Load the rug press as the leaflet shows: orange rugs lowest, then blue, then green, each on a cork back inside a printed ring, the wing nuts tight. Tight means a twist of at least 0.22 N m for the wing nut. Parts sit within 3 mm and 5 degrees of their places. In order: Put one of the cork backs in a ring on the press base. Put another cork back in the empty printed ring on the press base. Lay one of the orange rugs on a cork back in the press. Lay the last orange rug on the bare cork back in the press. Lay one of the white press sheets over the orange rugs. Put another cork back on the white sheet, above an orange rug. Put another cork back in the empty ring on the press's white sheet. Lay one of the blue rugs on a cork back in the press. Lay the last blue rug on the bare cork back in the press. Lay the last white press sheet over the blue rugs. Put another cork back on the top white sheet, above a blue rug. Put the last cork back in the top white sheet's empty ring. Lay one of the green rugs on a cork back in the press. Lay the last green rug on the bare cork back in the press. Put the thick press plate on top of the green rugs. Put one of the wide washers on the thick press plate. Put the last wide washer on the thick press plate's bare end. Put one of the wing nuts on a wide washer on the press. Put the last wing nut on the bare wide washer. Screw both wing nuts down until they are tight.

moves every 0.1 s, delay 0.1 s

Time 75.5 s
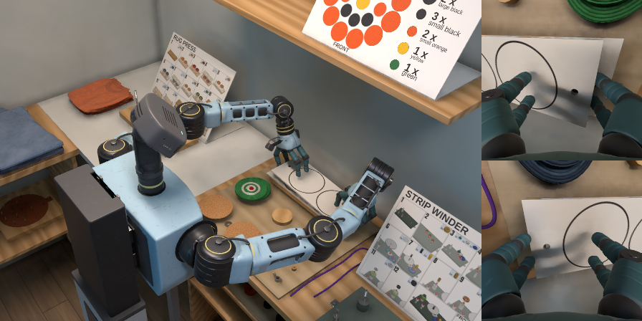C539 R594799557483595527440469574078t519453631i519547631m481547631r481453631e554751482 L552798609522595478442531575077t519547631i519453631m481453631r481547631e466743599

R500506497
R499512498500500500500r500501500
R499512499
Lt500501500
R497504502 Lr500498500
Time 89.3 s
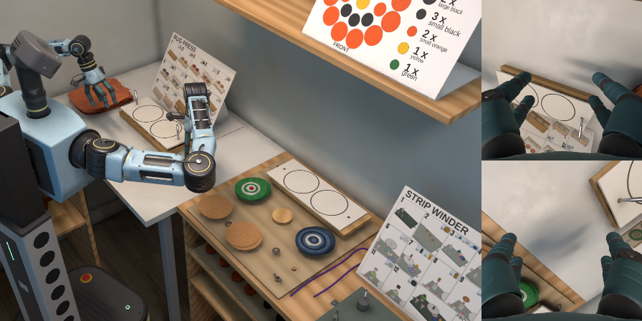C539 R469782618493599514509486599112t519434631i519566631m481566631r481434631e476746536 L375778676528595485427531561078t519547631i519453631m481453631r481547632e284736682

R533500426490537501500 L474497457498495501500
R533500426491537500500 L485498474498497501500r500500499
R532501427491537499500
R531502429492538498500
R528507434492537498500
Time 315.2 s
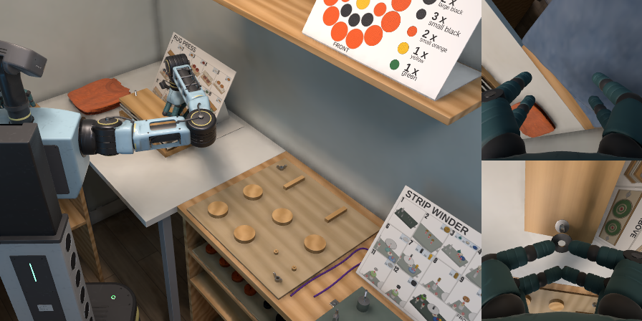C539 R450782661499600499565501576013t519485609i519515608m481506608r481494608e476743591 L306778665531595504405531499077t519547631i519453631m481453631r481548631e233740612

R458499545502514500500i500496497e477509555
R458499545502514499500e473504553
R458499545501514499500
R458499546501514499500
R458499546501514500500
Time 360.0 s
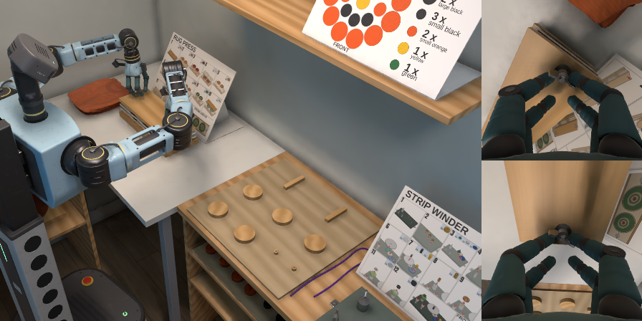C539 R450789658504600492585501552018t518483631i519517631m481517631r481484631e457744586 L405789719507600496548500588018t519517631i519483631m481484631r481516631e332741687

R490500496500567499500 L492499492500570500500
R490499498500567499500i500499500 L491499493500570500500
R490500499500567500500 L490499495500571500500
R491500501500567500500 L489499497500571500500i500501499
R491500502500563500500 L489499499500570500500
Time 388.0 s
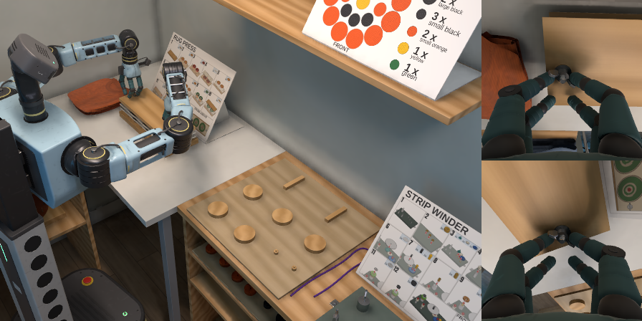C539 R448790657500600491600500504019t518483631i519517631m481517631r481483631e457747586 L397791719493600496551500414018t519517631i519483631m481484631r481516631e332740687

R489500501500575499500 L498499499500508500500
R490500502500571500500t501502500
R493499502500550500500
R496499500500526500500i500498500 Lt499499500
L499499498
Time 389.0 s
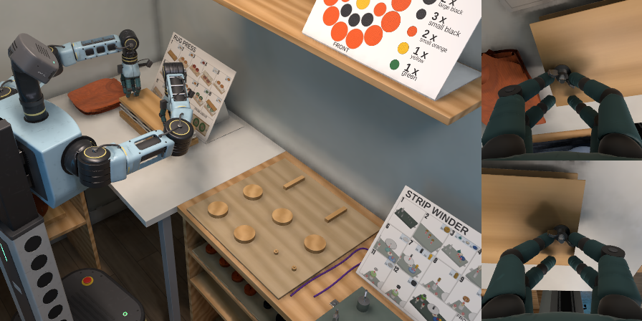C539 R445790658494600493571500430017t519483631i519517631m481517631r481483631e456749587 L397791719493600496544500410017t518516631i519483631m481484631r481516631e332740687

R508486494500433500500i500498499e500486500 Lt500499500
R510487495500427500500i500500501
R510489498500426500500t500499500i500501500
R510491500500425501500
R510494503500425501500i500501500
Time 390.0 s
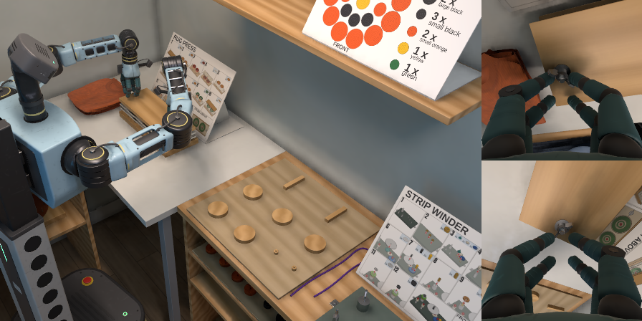C539 R453784661508600498517501599017t519484631i519517631m481517631r481483631e457742586 L397790719493600496544500410017t519516631i519483631m481484631r481516631e332740687

R497500509500426500500
R495501509500426501500
R493505508500425501500e500501500 Le503502499
R492509506501425501500
R490512504501425500500 Lt499499500i500499500
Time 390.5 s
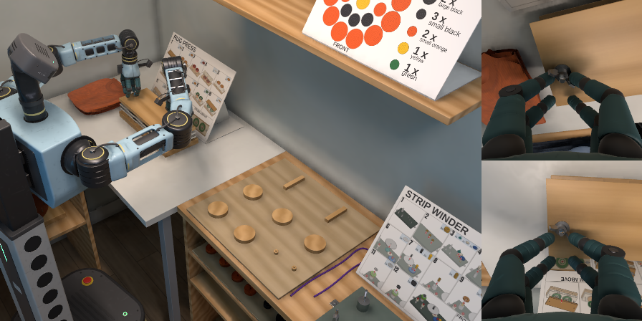C539 R451786665504600506419500558017t519484631i519517631m481517631r481483631e457742586 L397791719493600496544500410017t519517631i519484631m481484631r481516631e332741687

R490513502501433500500
R496510500500474500500
R503507498500520500500
R507503496500554500500e499499502
R508500494500567499500 Li500501500
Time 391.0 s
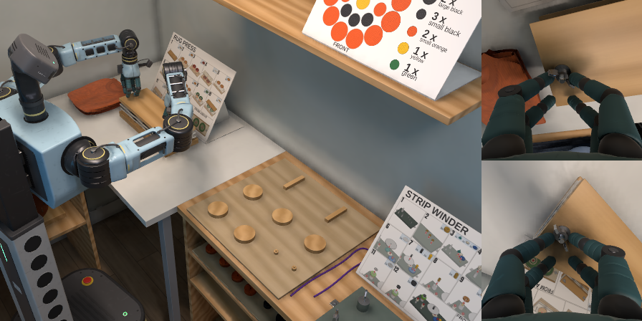C539 R450790666502600507407500537017t519484631i519517631m481517631r481483631e457745586 L397791719493600496544500410018t518517631i519483631m481484631r481516631e332741687

R508499492500570499500
R506499490500570499500
R504500489500570500500
R502500489500567500500e499500501 Lt500499501
R501500492500547500500
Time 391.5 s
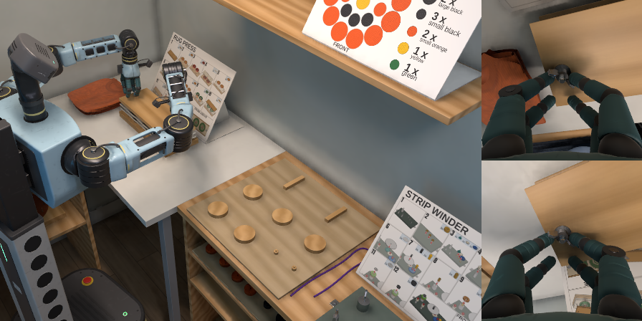C539 R453790662508600501485500599018t518483631i519517631m481517631r481483631e457745586 L397791719493600496544500410017t518517631i519483631m481484631r481516631e332740687

R500499495500525499500i500499500
hold
hold
Lt500500499
R500500498500503500500i500498499 L499500499500503500500
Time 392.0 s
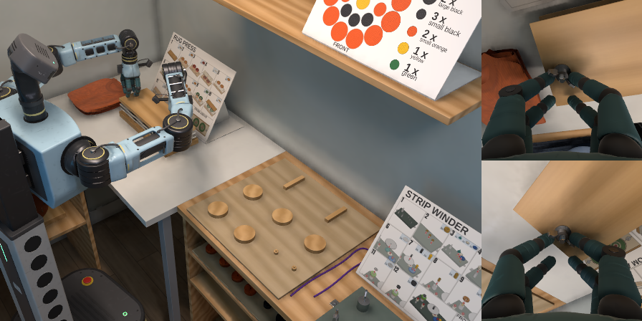C539 R453790661508600499507501600018t518483631i519518631m481517631r481483631e457745586 L397790719493600496544500410017t519516632i519483631m481484631r481516631e332740687

R499500496500517500500 L498500501500517500500
R499500494500530500500 L498499503500530500500
R499499494500528500500t500501501 L498499502500528500500
Ri500498500
Ri500497500 Lt499499500
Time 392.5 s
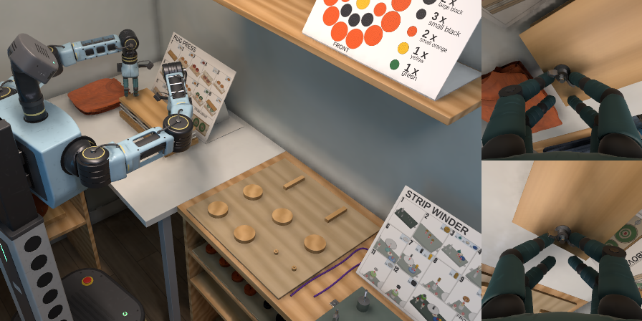C539 R452790660508600497534501594018t518483631i519517631m481517631r481483631e457745586 L397791720492600498518499402017t519517631i519483631m481484631r481516631e332740687

R500500498t501501500
hold
Rt501501499
R500500498500503500500 L499499499501503500500i500501499
R499500496500517500500i500496499 L499499501501517500500
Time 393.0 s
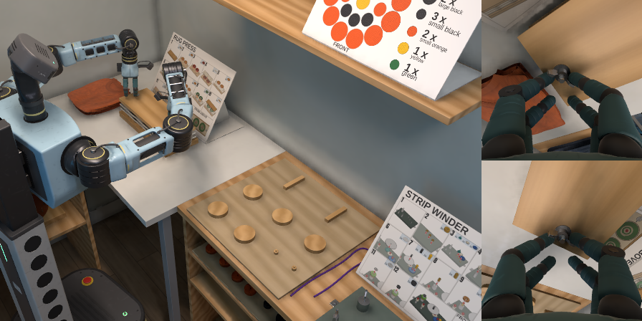C539 R452790660507600496536501593018t518483632i519517632m481517631r481483631e457745586 L397791720492600498516499401017t519516631i519483631m481484631r481516631e332740687

R498500494500531500500 L499499503500530500500
R498500495500528499500 L499499503500528500500t499499499
R499500496500517499500i500496498
hold
hold
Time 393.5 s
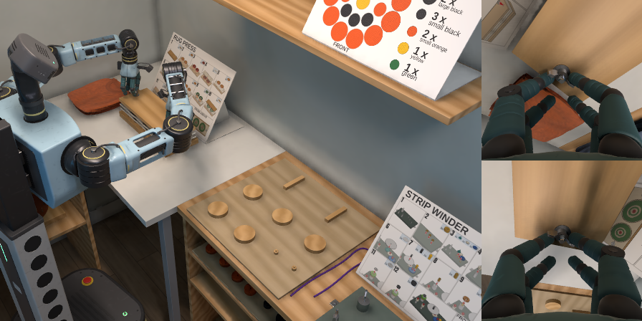C539 R452790659507600494562500578018t518483631i519517631m481517631r481483631e457746586 L397791722492600501486500401017t518516631i519483631m481484631r481516631e332740687

R500500498500500500500
R500499498500503500500 L499499499500503500500
R498499496500517500500 L499499501500516500500t499500500i500502500
R497500495500530500500i500496499 L500499503500530500500
R497500495500528500500t501502499e500499499 L500499503501527500500
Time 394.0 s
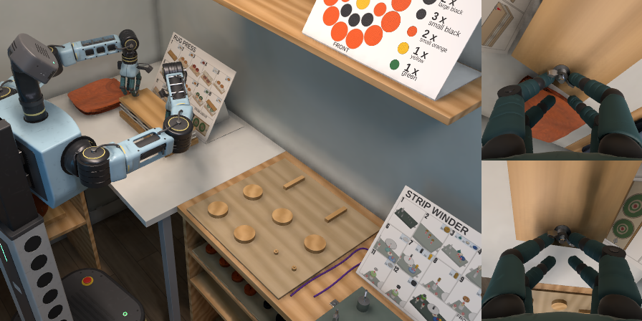C539 R451790658505600493574501568018t518483631i519517631m481517631r481483631e457747586 L397791722492600502470499405017t518517631i519483631m481484631r481516631e332740687

Re500497499 L500499501501516500500
R499499497 Lt500499501
hold
hold
R498499497500517499500 L498494495500475500500
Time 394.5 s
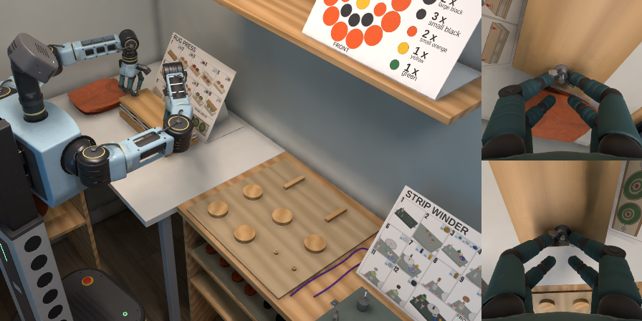C539 R451790658504600493582501557018t519483631i519517631m481517631r481483631e457746586 L397791723493600504457500410017t519516632i519483631m481484631r481516631e332740687

R496500496500531499500i500495499 L497489492500450500500
R496500496500530500500 L498486489500432500500
L501486488500427500500i500499500
L504488487500426500500t500501499i500499500
L506491489500425501500
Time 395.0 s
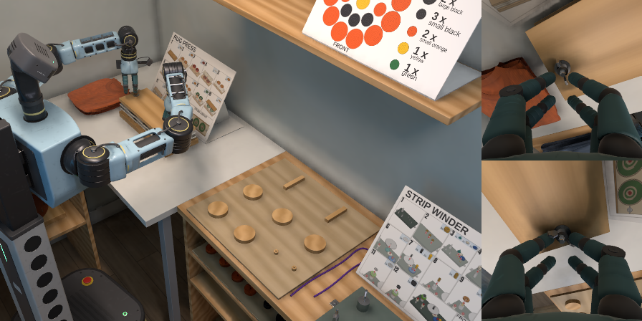C539 R450790657502600491596501530018t519483631i519517631m481517631r481483631e457747586 L397786719493600496544500410016t518516631i519484631m481484631r481516631e332739687

L507494490500425501500e504496498
L509497492500425500500
Rt500503500 L510498494500425500500
L511499497500425500500
L510499500500426500500
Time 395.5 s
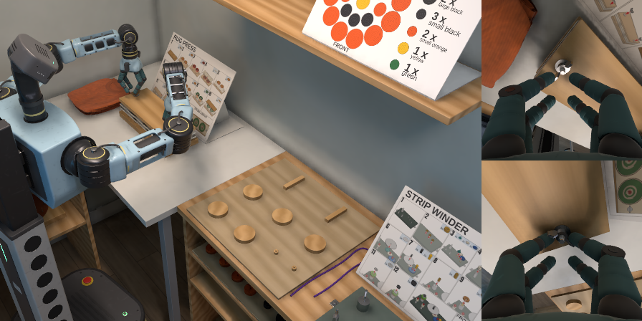C539 R450790657502600492596501529017t518483631i519517631m481517631r481483631e457747586 L401785717500600491600500502017t518517631i519484631m481484631r481516631e333738686

L510499502500426500500
Ri500495499 L509499504500426500500
L508501506500425500500
L506504507501425500500
L504508508501425500500
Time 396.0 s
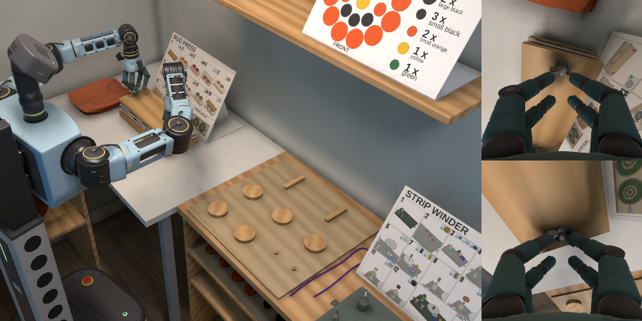C539 R449790657502600492596501529017t518483631i519517631m481517631r481483631e457747586 L405785719507600496542500591017t518517631i519484631m481484631r481516631e333738686

L501512509501425500500
L499514508500433500500
Ri500495498 L499511502500472500500
Rt501502499 L500506495500517500500
L500502491500551500500
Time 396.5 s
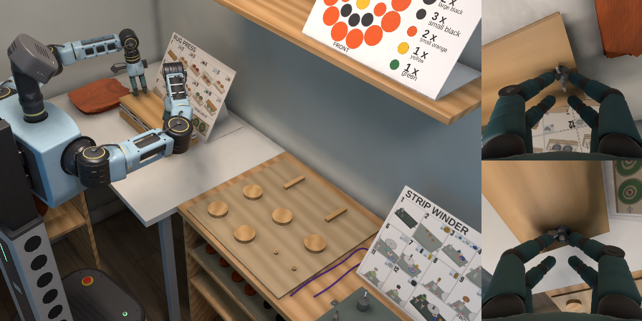C539 R450790657502600492596501529017t518483631i519517631m481517631r481483631e457747586 L405790722508600502478500598017t518517631i519484631m481484631r481516631e332740687

L499500489500564500500
L497500489500566500500
L496499489500563500500
L497499492500544500500
Rt500503499 L498499495500523500500
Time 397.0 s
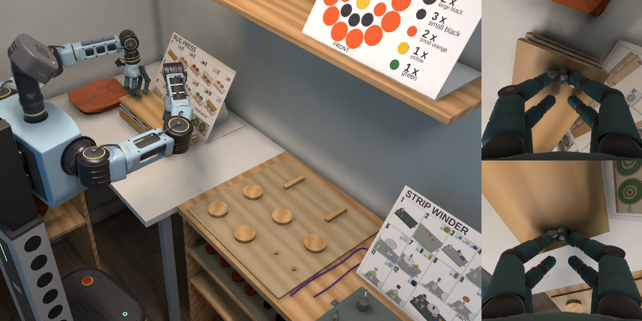C539 R450790657502600492596501529017t519483631i519517631m481517631r481483631e457747586 L404791718506600495563500578018t518517631i519483631m481484631r481516631e332741687

hold
L499499498
Lt500499501i500501500
R499499497500503500500 L499499498500503500500
R497499497500517499500t501503499i500495499 L498499497500517500500i500501500
R495500497500530499500 L496499496500530500500t500498500
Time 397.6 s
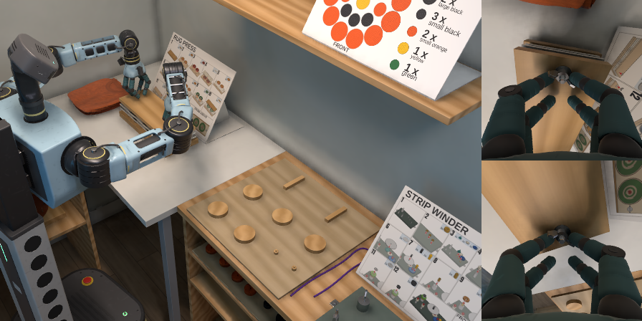C539 R449790657502600492596501527017t518483631i519517631m481517631r481483631e457748586 L404791718506600494569500572018t519517632i519483631m481484631r481516631e332741687

R496500497500528500500 L496500496500528500500
Ri500493498 Li500502499
Lt500499499
L499499498i500502499
Rt505505498i500492498
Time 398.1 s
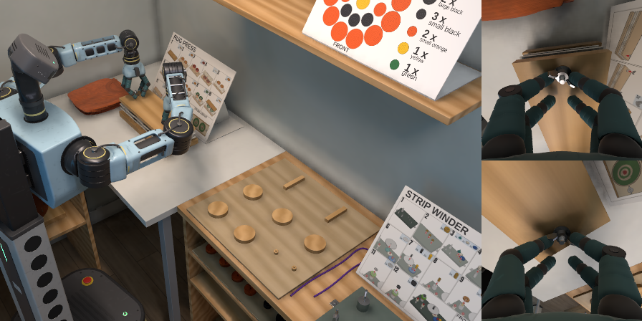C539 R448790657500600492600501503020t515482631i519518631m481517631r481483631e457748586 L403791717504600493586500551018t519517632i519483631m481484631r481516631e332741687

R500500497499500500500t506505498 L499499498500503500500
R503500497500480500500t506506498 L497499497500517500500
R506500498500460500500t506506498e500495501 L495499496500530500500
R506500499500463500500t505506498i500491497e500495500 L495499497500528500500
R504500499500479500500t503505498
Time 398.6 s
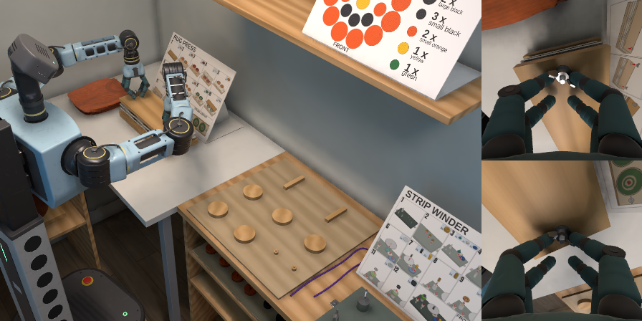C539 R449790657502600492595501532017t520484631i519516631m481517631r481483631e457747586 L402791717502600492595500531018t519517631i519483631m481484631r481516631e332741687

Rt502504498 L499499498500506500500t499498499
R500499499t501504499 L499499498i500502500
Rt500503499i500495498 Lt498497499
Rt499503499i500495499
Rt499503499i500496499
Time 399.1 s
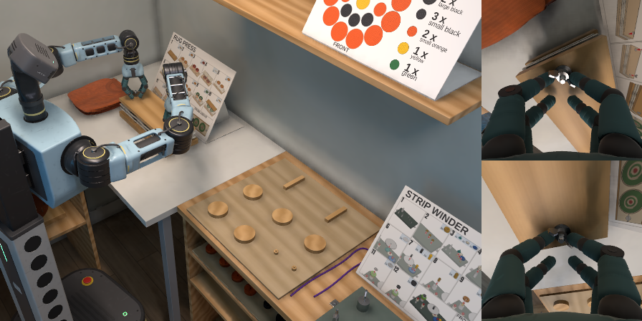C539 R450791657503600492590501543014t522484630i519515630m481517631r481483631e457747586 L402791717502600492597500522017t519517631i519484631m481484631r481516631e332741687

Rt499503499
Rt499503500i500497499
Rt499503500 L498499498500509500500
Ri500498499 L496499498500525500500
L495499497500530500500t500496499i500501499
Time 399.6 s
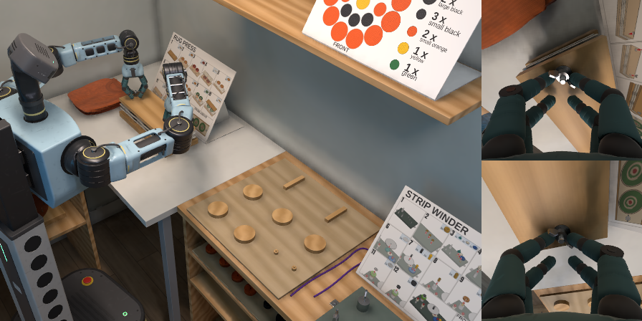C539 R450790657503600492591501542014t520485631i519514631m481517631r481483631e457747586 L402791717501600491598500520017t518517631i519484631m481484631r481516631e332741687

Rt499502499 L496499498500522500500
Ri500499500
Rt499501499
Rt499501500i500499500
Rt499500500i500501500 Lt500496500
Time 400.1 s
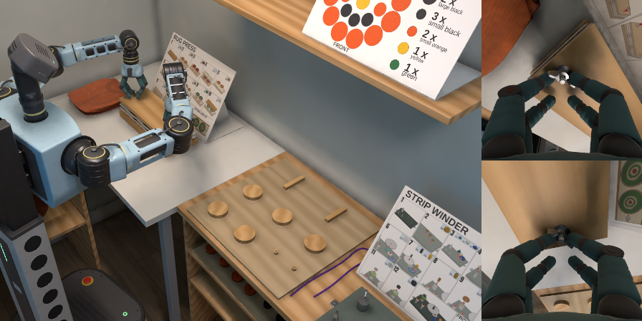C539 R450790657503600492591501542014t519485631i519515631m481517631r481483631e457747586 L401791717499600491600500493017t519517631i519483631m481484631r481516631e332741687

L498499498500509500500
L495499499500525500500
L494499499500530500500
Rt500499500 L495499499500522500500t499497499i500502500
Ri500501500
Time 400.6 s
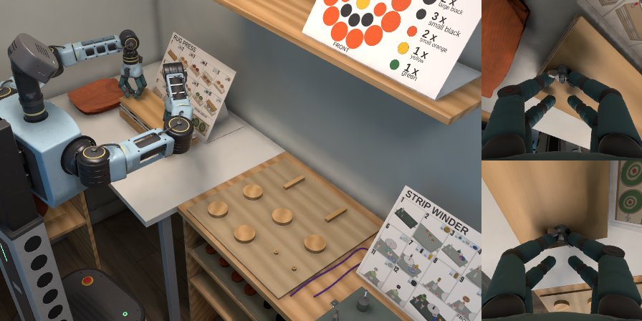C539 R450790657503600492591501542015t518485631i519516631m481517631r481483631e457747586 L400791717497600492595500468017t519516632i519483631m481484631r481516631e332741687

Rt501499500
hold
Lt499497498i500503499
L497500499501509500500
L495500500500525500500
L495499500500531500500
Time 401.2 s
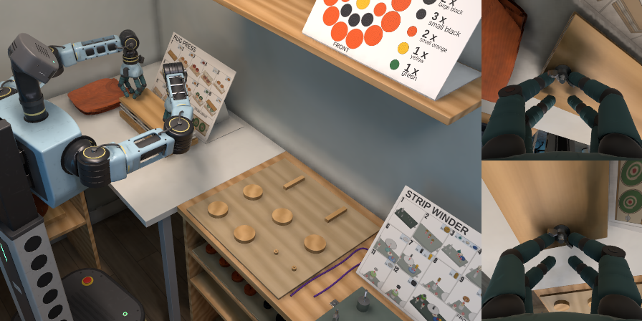C539 R450791657503600492591501542017t519484631i519516631m481517631r481483631e457747586 L399791717496600492591500459017t519517631i519483631m481484631r481516631e332741687

L496499500500522500500
Lt498497499
hold
L498499498500501500500
hold
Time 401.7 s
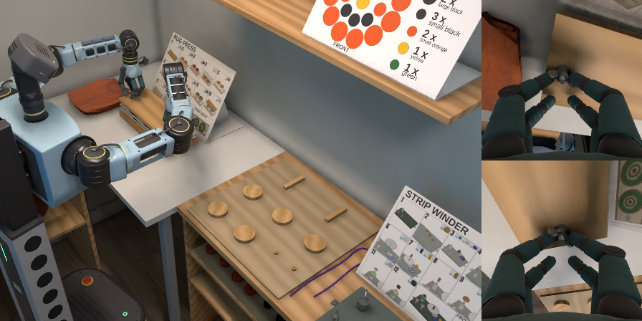C539 R450791657503600492591501542017t519484631i519516631m481517631r481483631e457747586 L398791718495600493578500438017t518517631i519483631m481484631r481516631e332741687

hold
hold
L497499499500516500500
L495499501500530500500t500497500
L495499501500529500500
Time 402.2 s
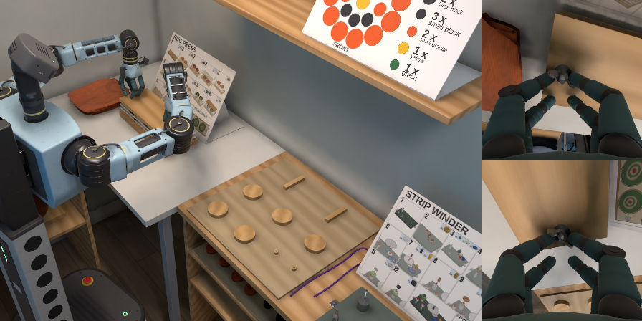C539 R450791657503600492591501542017t519484631i519516631m481517631r481483631e457747586 L398791718494600494572500431017t518517631i519483631m481484631r481516631e332741687

L496499500500517500500
hold
Lt499497499
L498499498
L498499499500503500500
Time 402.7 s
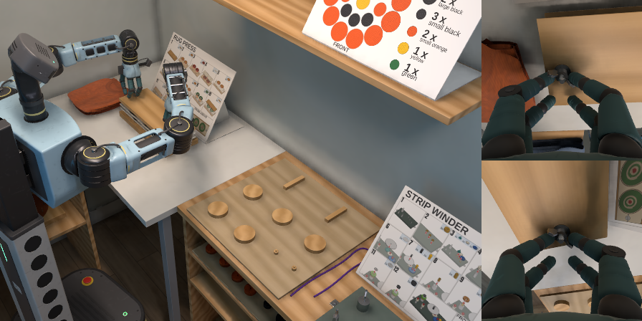C539 R450791657503600492591501542017t519484631i519516631m481517631r481483631e457747586 L397791718493600495556500417017t519516631i519483631m481484631r481516631e332741687

L497499500500517500500
L496499502500530500500
L496499502500527500500
L497499501500516500500
hold
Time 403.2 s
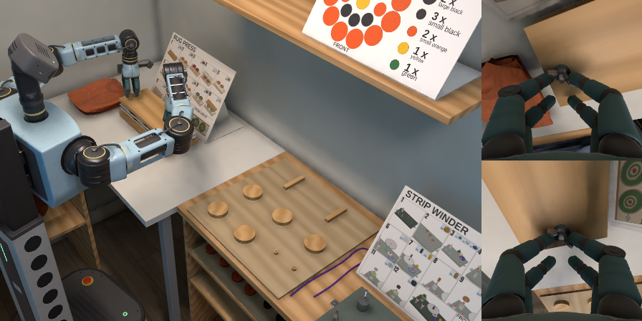C539 R450791657503600492591501542017t519484631i519516631m481517631r481483631e457747586 L397791720492600497531499405017t519516631i519483631m481484631r481516631e332741687

Lt499498499
Li500504499
L498499499501503500500
L498499501501517500500
L497499503500530500500
